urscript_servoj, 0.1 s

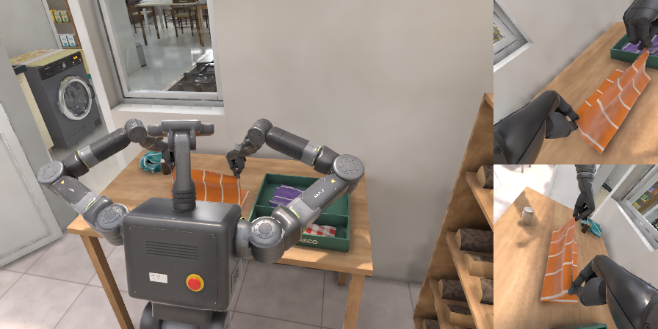R joints 122 42 -77 114 104 -70 13, 463 -54 895, -7 0 -100, 45 89 -3, 0, tips 9 52 119, 19 37 119, 7 45 63, -10 43 56, -22 42 51. L joints 125 66 -82 116 102 -74 31, 489 209 887, -18 -17 -97, -89 44 9, 0, tips 7 -49 122, 18 -47 124, 7 -46 64, -10 -43 56, -22 -42 51. Torso joints 91. Base. Camera -551 -347 1605, 82 21 -53, 20 -98 -6
servoj([2.1302, 0.7413, -1.3424, 1.9897, 1.8180, -1.2303, 0.2345]) # right
rq_move(255) # right
set_thumb([0.009, 0.052, 0.119]) # right
set_index([0.019, 0.037, 0.119]) # right
set_middle([0.007, 0.045, 0.063]) # right
set_ring([-0.010, 0.043, 0.056]) # right
set_little([-0.022, 0.042, 0.051]) # right
servoj([2.1868, 1.1599, -1.4343, 2.0255, 1.7786, -1.2830, 0.5479]) # left
rq_move(255) # left
set_thumb([0.007, -0.049, 0.122]) # left
set_index([0.018, -0.047, 0.124]) # left
set_middle([0.007, -0.046, 0.064]) # left
set_ring([-0.010, -0.043, 0.056]) # left
set_little([-0.022, -0.042, 0.051]) # left
set_torso([0.091])
set_base([0.000, 0.000, 0.0000])

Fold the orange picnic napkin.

servoj([2.1730, 0.7493, -1.3145, 2.0706, 1.8168, -1.2421, 0.3080]) # right
set_thumb([0.017, 0.058, 0.117]) # right
set_index([0.020, 0.035, 0.117]) # right
set_middle([0.006, 0.045, 0.063]) # right
set_ring([-0.010, 0.043, 0.055]) # right
set_little([-0.021, 0.042, 0.051]) # right
servoj([2.2099, 1.2287, -1.3937, 2.1036, 1.8087, -1.2824, 0.5813]) # left
rq_move(254) # left
set_thumb([0.016, -0.060, 0.119]) # left
set_index([0.020, -0.035, 0.119]) # left
set_middle([0.006, -0.045, 0.063]) # left
set_little([-0.021, -0.042, 0.051]) # left
